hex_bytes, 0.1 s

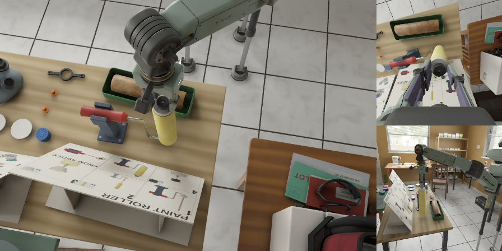R -52 725 319, 0 100 0, 92 0 -38, 36. Base. Camera 1790, 1 94 34, 100 -1 0

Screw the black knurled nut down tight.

800800800804804581B36800800800
